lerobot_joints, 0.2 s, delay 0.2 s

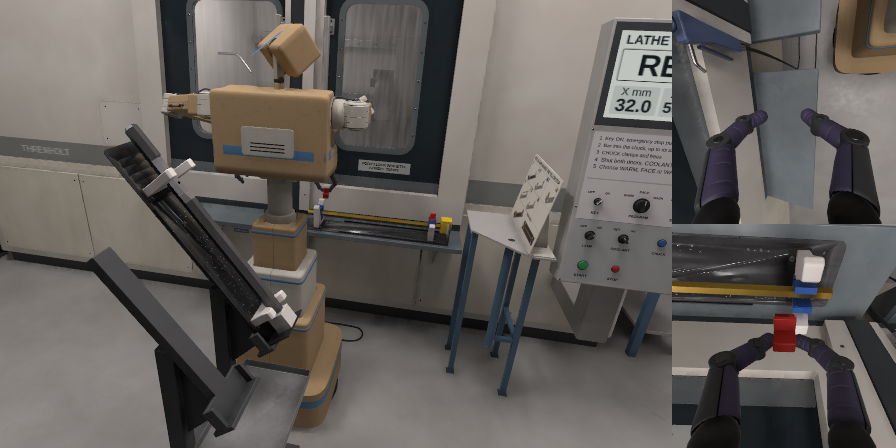R joints 90 0 -125 90 -55 -21 90, 422 -89 853, 34 0 -94, 0 100 0, 19, tips 0 -18 145, 0 18 146. L joints 80 63 -103 124 -53 -25 140, 354 304 895, 30 -18 -94, -95 0 -31, 39, tips 0 28 146, 0 -27 147. Torso joints 566. Base. Camera -1502 -517 1525, 90 17 -40, 21 -98 4
{"right_j1.pos": 89.8, "right_j2.pos": -0.4, "right_j3.pos": -124.7, "right_j4.pos": 89.9, "right_j5.pos": -55.4, "right_j6.pos": -20.7, "right_j7.pos": 90.2, "right_grip.pos": 15, "right_thumb_x.pos": 0.0, "right_thumb_y.pos": -17.9, "right_thumb_z.pos": 145.4, "right_index_x.pos": 0.0, "right_index_y.pos": 18.0, "right_index_z.pos": 146.0, "left_j1.pos": 79.6, "left_j2.pos": 63.3, "left_j3.pos": -103.0, "left_j4.pos": 123.6, "left_j5.pos": -53.5, "left_j6.pos": -25.4, "left_j7.pos": 139.7, "left_grip.pos": 31, "left_thumb_x.pos": 0.0, "left_thumb_y.pos": 27.9, "left_thumb_z.pos": 145.5, "left_index_x.pos": 0.0, "left_index_y.pos": -27.2, "left_index_z.pos": 146.8, "t1.pos": 565.5, "forward.pos": 0.0, "left.pos": 0.0, "turn_left.pos": 0.0}

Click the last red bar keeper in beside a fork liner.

{"right_j1.pos": 89.9, "right_j2.pos": 0.2, "right_j3.pos": -124.8, "right_j4.pos": 90.3, "right_j5.pos": -55.1, "right_j6.pos": -20.9, "right_j7.pos": 90.0, "right_grip.pos": 4, "right_thumb_x.pos": 0.0, "right_thumb_y.pos": 6.2, "right_thumb_z.pos": 133.9, "right_index_x.pos": 0.0, "right_index_y.pos": -17.2, "right_index_z.pos": 127.3, "left_j1.pos": 79.8, "left_j2.pos": 62.8, "left_j3.pos": -102.9, "left_j4.pos": 123.9, "left_j5.pos": -54.0, "left_j6.pos": -25.7, "left_j7.pos": 140.5, "left_grip.pos": 31, "left_thumb_x.pos": 0.0, "left_thumb_y.pos": 27.9, "left_thumb_z.pos": 145.6, "left_index_x.pos": 0.0, "left_index_y.pos": -27.1, "left_index_z.pos": 146.8, "t1.pos": 565.6, "forward.pos": 0.0, "left.pos": 39.2, "turn_left.pos": 0.0}
